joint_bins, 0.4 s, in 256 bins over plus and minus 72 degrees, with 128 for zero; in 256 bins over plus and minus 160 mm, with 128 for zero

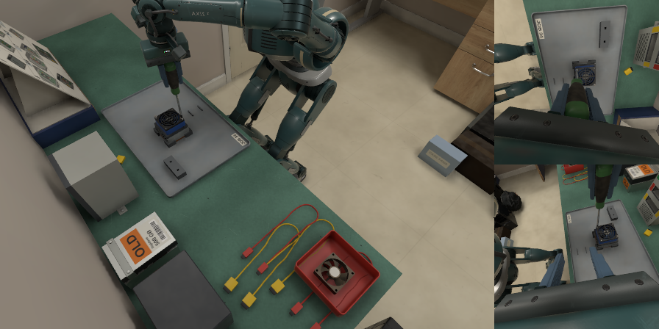R joints 112 52 -89 107 -46 66 -36, 415 -80 231, 0 71 -71, 100 0 1, 48. L joints 131 14 -117 72 131 -90 122, 498 69 223, 1 0 -100, 95 -30 1, 29. Torso joints 248. Base. Camera 774 722 778, -37 -44 -82, -76 65 -1

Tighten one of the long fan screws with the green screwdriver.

128 128 128 128 128 128 128 112 121 131 141 129 118 122 44 1 127 128 128 128
